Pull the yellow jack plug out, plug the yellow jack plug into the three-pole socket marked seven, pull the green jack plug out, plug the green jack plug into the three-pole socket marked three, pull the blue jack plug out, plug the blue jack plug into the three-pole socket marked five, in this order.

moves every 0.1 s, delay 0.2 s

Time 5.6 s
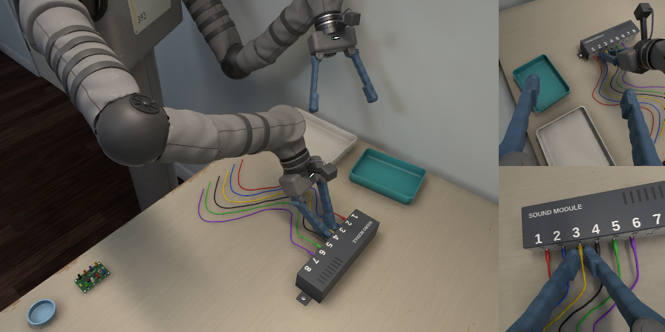C544 R547679381543582463434500425004e463587357 L556631434519573434403505478124e494643507

R493500506e503494501
R496499504e503494501
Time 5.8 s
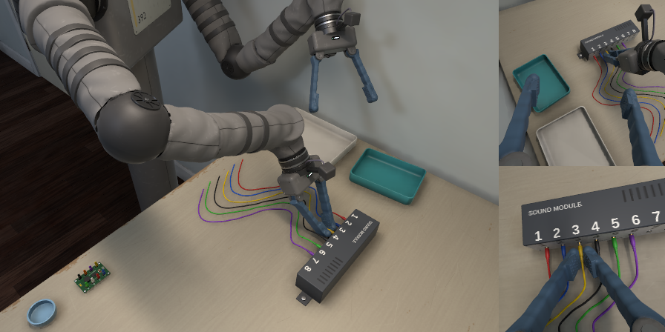C544 R545679383543582463434500425004e463586357 L556631434519573434403505478124e494643507

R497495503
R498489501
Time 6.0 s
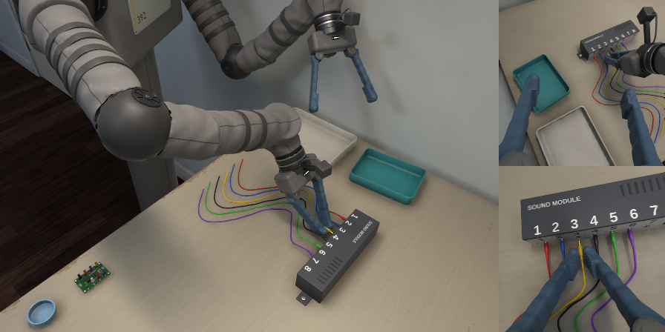C544 R544679383543582463434500425004e464585357 L556631434519573434403505478124e494643507

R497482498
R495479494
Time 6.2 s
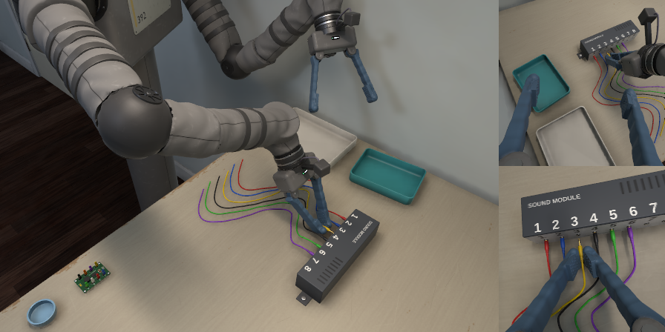C544 R544678384543582463434500425005e464583357 L556631434519573434403505478124e494643507

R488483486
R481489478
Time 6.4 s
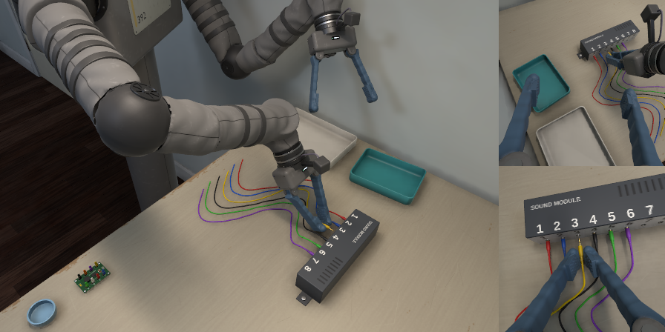C544 R543675384543582463434500425006e463581356 L556631434519573434403505478124e494643507

R474495471
R470498467e463494479
